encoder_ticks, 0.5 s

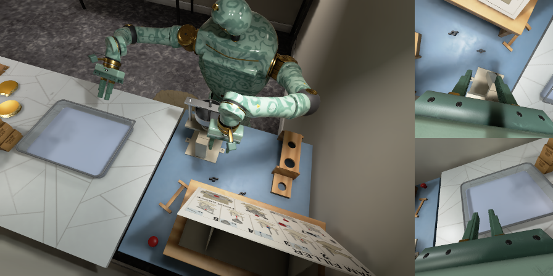R joints 73 78 -30 117 91 -84 -123, 617 -410 193, 76 2 -65, 3 -100 -1, 22. L joints 132 25 -90 75 142 -118 -74, 646 129 211, 13 -5 -99, 24 -97 9, 52. Torso joints 115. Base. Camera 1012 208 875, -49 -17 -85, -41 91 5
2877,2941,1711,3379,3086,1094,653,22,3549,2327,1029,2904,3665,700,1209,52,115,0,0,2048

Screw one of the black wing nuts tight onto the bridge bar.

2875,2941,1710,3378,3085,1097,651,22,3587,2224,812,2734,3752,765,1685,52,116,0,0,2048
